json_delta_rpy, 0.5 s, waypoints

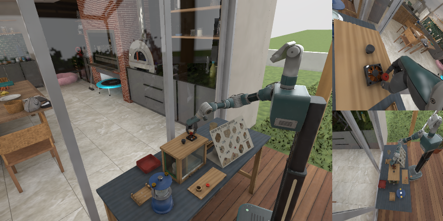R 604 40 1026, 2 -1 -100, 91 42 1, 14, tips 17 27 124, 15 66 126, 6 45 69, -10 42 62, -22 40 56. Base. Camera 178 1203 1803, 43 -79 -43, -89 -46 -5

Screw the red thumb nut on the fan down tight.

{"arm": {"position": {"x": 0.2, "y": 0.4, "z": 0.6}, "rotation": {"roll": 0.4, "pitch": 0.4, "yaw": 0.0}, "grip": 0.04, "thumb": {"thumb_x": -16.6, "thumb_y": 7.2, "thumb_z": -0.8}, "index": {"index_x": 14.9, "index_y": -7.5, "index_z": -0.8}, "middle": {"middle_x": 0.0, "middle_y": -0.1, "middle_z": -0.8}, "ring": {"ring_x": -0.1, "ring_y": -0.1, "ring_z": -1.0}, "little": {"little_x": 0.2, "little_y": 0.0, "little_z": 0.1}}, "base": {"forward": 0.1, "left": 0.1, "turn_left": 0.0}}
